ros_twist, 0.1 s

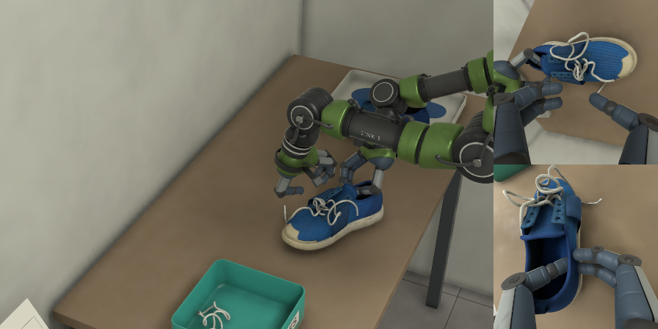R 487 15 54, 37 55 -75, 82 -57 -1, 1, tips 0 -11 128, 12 5 129, -12 8 131. L 534 129 137, -12 -47 -88, 59 67 -44, 34, tips 0 27 129, 12 -25 131, -12 -25 130. Base. Camera 23 1438 1213, 37 -72 -59, -89 -45 -1

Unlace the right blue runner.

right_twist: {linear: {x: 0.000, y: 0.000, z: 0.000}, angular: {x: 0.00, y: 0.00, z: 0.00}}
right_gripper: {position: 0.000}
right_thumb: {thumb_x: 0.000, thumb_y: 0.000, thumb_z: 0.000}
right_index: {index_x: 0.000, index_y: 0.000, index_z: 0.000}
right_middle: {middle_x: 0.000, middle_y: 0.000, middle_z: 0.000}
left_twist: {linear: {x: 0.003, y: 0.010, z: -0.029}, angular: {x: 0.41, y: 0.38, z: 0.08}}
left_gripper: {position: 0.035}
left_thumb: {thumb_x: 0.000, thumb_y: 0.000, thumb_z: 0.000}
left_index: {index_x: 0.000, index_y: 0.000, index_z: 0.000}
left_middle: {middle_x: 0.000, middle_y: 0.000, middle_z: 0.000}
cmd_vel: {linear: {x: 0.000, y: 0.000}, angular: {z: 0.00}}
